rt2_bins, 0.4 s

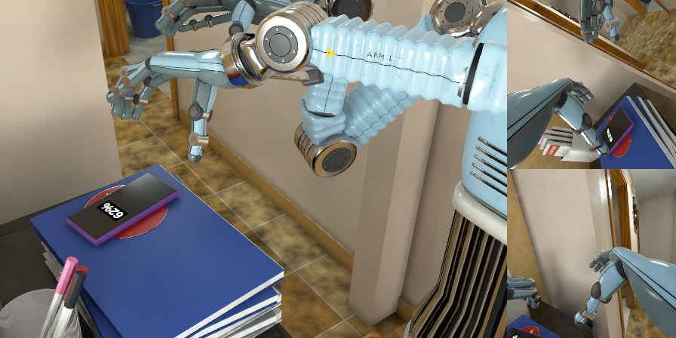R 467 -355 249, 78 10 -62, 31 -92 23, 108, tips 16 23 126, 25 155 127, 7 155 127, -11 156 122, -28 156 103. L 598 -222 207, 44 4 -90, -21 98 -6, 108, tips 16 -23 126, 25 -155 127, 6 -156 127, -11 -156 123, -28 -154 104. Camera 890 427 647, -45 -67 -59, -83 56 0

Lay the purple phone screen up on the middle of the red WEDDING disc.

1 128 128 128 128 128 128 0 128 128 128 128 128 128 128 128 128 128 128 128 128 128 128 128 128 128 128 128 128 0 128 128 128 128 128 128 128 128 128 128 128 128 128 128 128
